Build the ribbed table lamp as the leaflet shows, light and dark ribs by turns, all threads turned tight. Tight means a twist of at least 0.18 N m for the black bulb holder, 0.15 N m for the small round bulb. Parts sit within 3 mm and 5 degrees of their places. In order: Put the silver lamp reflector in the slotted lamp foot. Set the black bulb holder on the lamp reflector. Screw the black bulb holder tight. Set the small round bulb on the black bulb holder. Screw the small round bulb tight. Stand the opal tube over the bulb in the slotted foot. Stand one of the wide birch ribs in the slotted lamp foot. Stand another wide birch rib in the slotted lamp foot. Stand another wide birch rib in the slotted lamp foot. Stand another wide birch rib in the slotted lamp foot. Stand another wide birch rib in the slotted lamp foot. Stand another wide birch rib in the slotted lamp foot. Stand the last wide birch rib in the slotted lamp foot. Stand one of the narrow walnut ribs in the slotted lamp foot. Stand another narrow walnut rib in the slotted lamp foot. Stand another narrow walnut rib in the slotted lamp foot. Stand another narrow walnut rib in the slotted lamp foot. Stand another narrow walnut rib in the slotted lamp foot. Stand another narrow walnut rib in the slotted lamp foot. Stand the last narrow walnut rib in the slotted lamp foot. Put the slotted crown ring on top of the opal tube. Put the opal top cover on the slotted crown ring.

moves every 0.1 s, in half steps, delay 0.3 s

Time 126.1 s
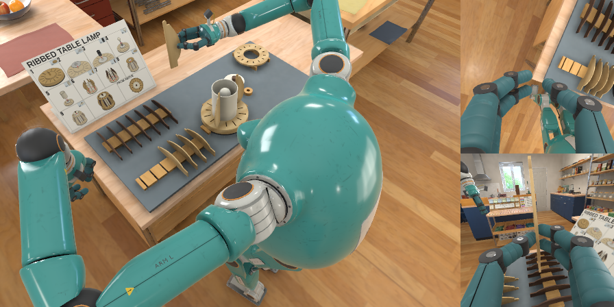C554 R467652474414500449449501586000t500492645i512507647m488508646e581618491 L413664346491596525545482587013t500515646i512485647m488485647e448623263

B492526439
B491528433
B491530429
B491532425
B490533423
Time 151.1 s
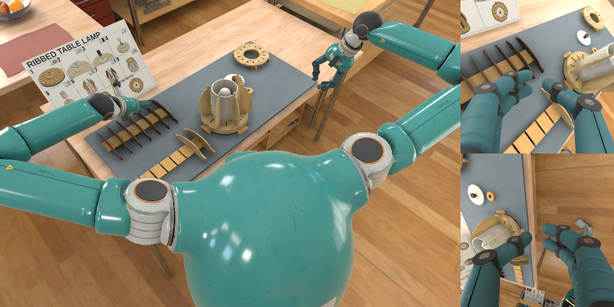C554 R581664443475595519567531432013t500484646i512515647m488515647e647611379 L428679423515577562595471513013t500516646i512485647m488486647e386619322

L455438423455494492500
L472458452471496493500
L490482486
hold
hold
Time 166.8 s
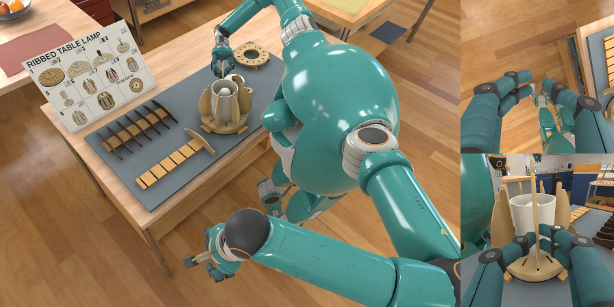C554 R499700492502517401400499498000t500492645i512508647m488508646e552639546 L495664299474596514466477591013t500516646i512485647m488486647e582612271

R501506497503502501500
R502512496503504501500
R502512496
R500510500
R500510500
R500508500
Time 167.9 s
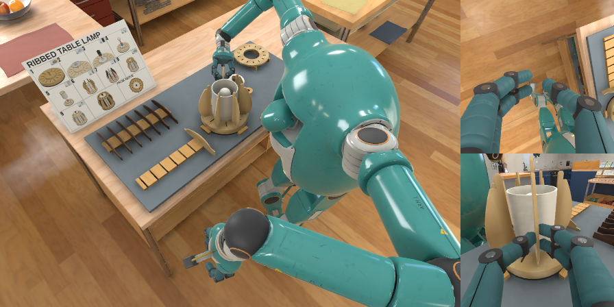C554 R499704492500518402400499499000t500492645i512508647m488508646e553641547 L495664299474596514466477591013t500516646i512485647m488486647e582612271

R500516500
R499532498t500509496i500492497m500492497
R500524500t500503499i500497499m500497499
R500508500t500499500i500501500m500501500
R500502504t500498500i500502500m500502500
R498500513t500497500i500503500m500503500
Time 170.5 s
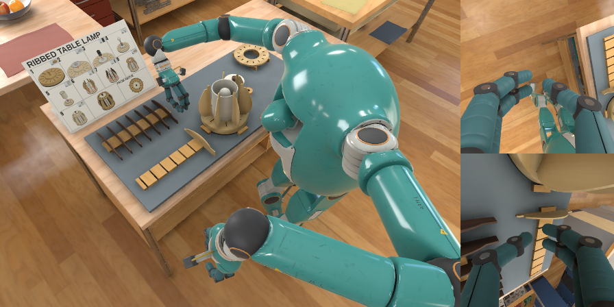C554 R460707449535583456583451475012t500485645i512515646m488514647e499666517 L495664299474596514466478591013t500516646i512485647m488486647e582612271

R532508471475418532500e496520481
R535512477474418527500e500524484
R532526483478432522500
R523538488483452515500
R512528493491474508500
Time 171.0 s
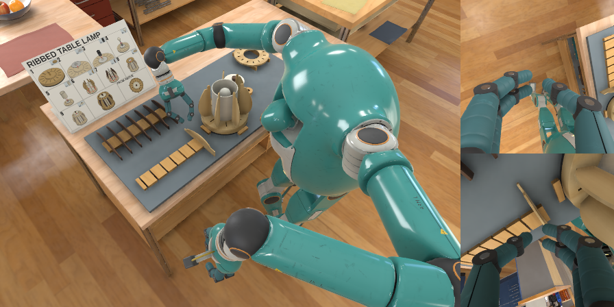C554 R466708440538586466587480546012t500485645i512515646m488514647e496671510 L495664299474596514466477591013t500516646i512485647m488486647e582612271

R504510500497492502500
hold
R500500500
R500504500
R500518500
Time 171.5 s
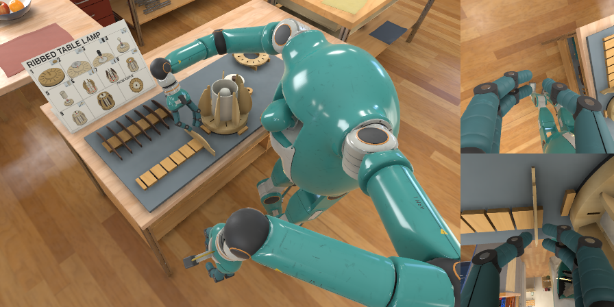C554 R471714438539587470569494572012t500485645i512515646m488514647e497674510 L495664299474596514466477591013t500516646i512485647m488486647e582612271

R498532501
R498540501501502502500
R500538500t500504500i500497500m500495500
R502526499t500505500i500496500m500494500
R500512500t500505500i500496500
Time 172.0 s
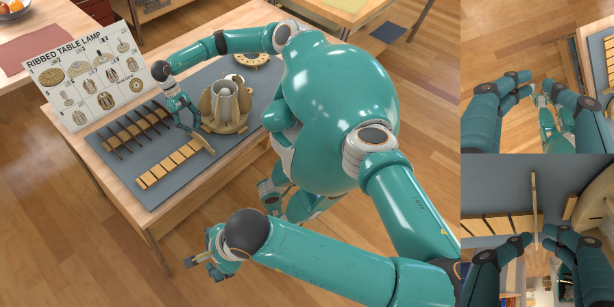C554 R470720438539587470570494571012t500485645i512515646m488514647e498676509 L495664299474596514466477591013t500516646i512485647m488486647e582612271

Rt500505500i500496500m500494499
Rt500505500i500496500m500495500
R500500500t500500499i500496500m500499500
Rt500499499i500495500
R500494500t500504498i500498499m500496498
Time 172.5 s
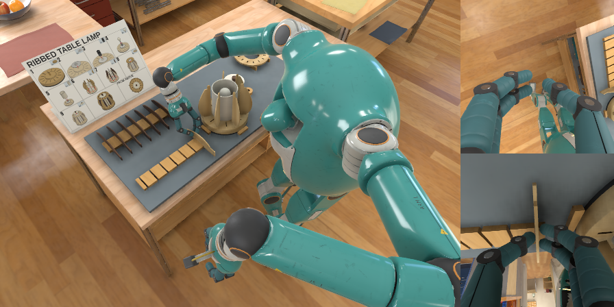C554 R470724438538587470570494571002t500490646i512510646m488508647e499677509 L495664299474596514466477591013t500516646i512485647m488486647e582612271

R500464500t500510497i500496498m500492497
R497430495502502499500t500515494i500494496m500489495
R494414471511512495500t500515494i500492496m500489495
R492412449526524493500t500513494i500491496m500489495e439440457
R494410448547536493500e426408444
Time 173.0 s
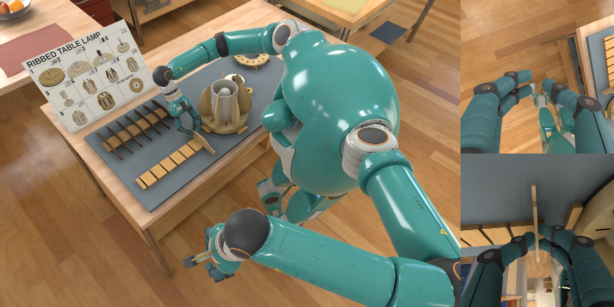C554 R470718438538587470570494571000t500491645i512509646m488507647e497674510 L495664299474596514466477591013t500516646i512485647m488486647e582612271

R495410468564548494500m500488495e431400437
R486426523564560494500e458388474
R474446572555572495500e491376524
R462458591540584492500e516394549
R459468586527590491500e528436551
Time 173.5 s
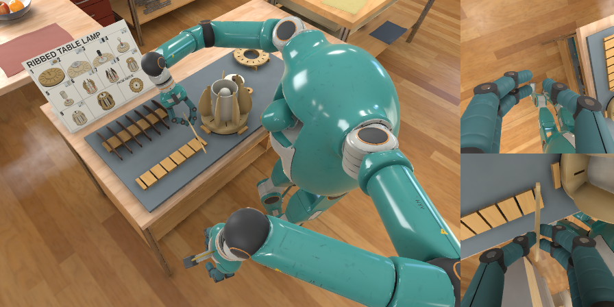C554 R468694429537593493588468536000t500492645i512509646m488507647e481650498 L495664299474596514466477591013t500516646i512485647m488486647e582612271

R463476578519592486500
R472480573517590482500
R482490571518588475500
R491494571518586468500
R503500571521584461500
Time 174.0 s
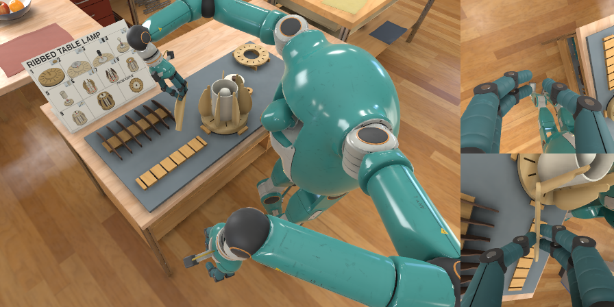C554 R459684452542590489577458451000t500492645i512509646m488507647e488633511 L495664299474596514466477591013t500516646i512485647m488486647e582612271

R515506571522580456500
R525510569524574448500
R533512566523570442500
R541514564524564436500
R549514557523558434500
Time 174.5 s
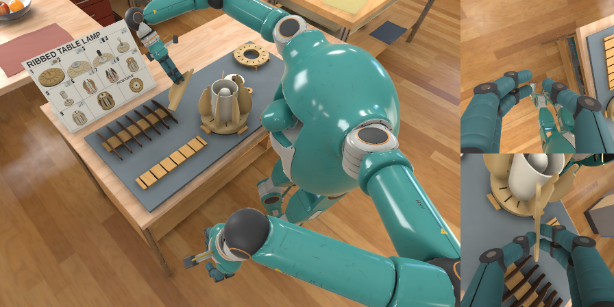C554 R460684471554577466501460408000t500492645i512509646m488507647e497633520 L495664299474596514466477591013t500516646i512485647m488486647e582612271

R560514526517542450500
R567516495510524470500
R556524480503510486500
R538530482
R517522490500500500500
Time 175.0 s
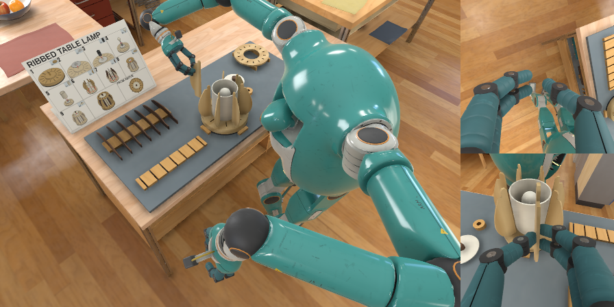C554 R476687482567551446439495421000t500492645i512509646m488507647e506633528 L495664299474596514466477591013t500516646i512485647m488486647e582612271

hold
hold
hold
R501502497499498503500
R501506497497494507500
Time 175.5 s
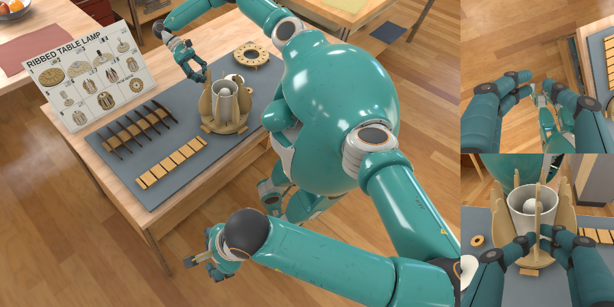C554 R481692480567550445438496421000t500492645i512509646m488507647e508633530 L495664299474596514466477591013t500516646i512485647m488486647e582612271

R500506500497494507500
R500506500497496507500
R500508500
R500510500
R500510500
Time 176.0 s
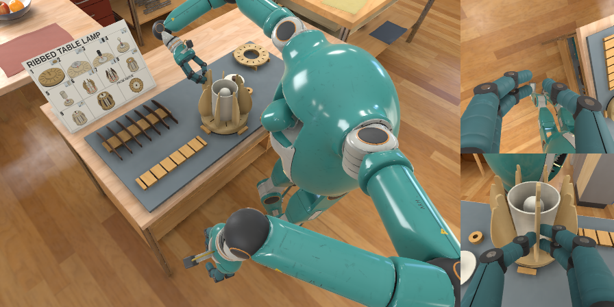C554 R481693479566552447441492419000t500492645i512509646m488507647e508633530 L495664299474596514466477591013t500516646i512485647m488486647e582612271

R500508500
R500506500
hold
hold
hold
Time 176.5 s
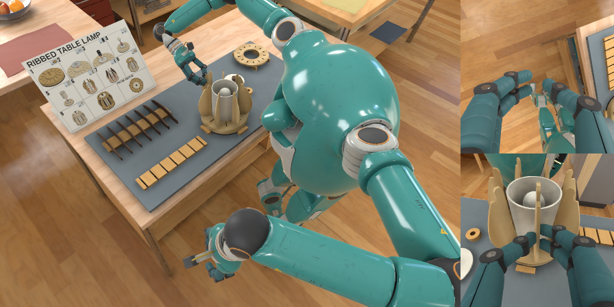C554 R481695479566553447442492419000t500492645i512509646m488507647e507634530 L495664299474596514466477591013t500516646i512485647m488486647e582612271

R500516500
R500530500t500509496i500492497m500491496
R500524500t500503499i500497499m500497499
Rt500499500i500501500m500501500
R497502502t500498500i500502500m500502500
R490500506t500497500i500503500m500503500
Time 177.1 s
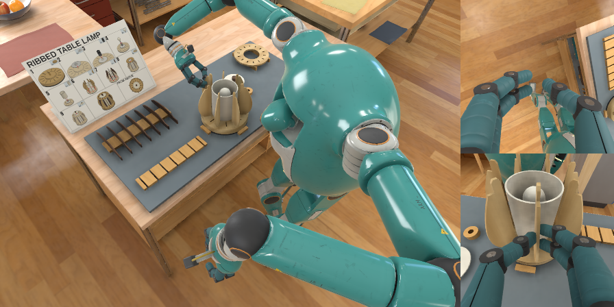C554 R481699479566552447442492419000t500492645i512509646m488507647e506637529 L495664299474596514466477591013t500516646i512485647m488486647e582612271

R464492522t500496500i500504500m500504500
R438486533497496507500m500505500
R433498520485486533500t500496500
R441516499472474562500m500503499
R446524488466464572500e500494500
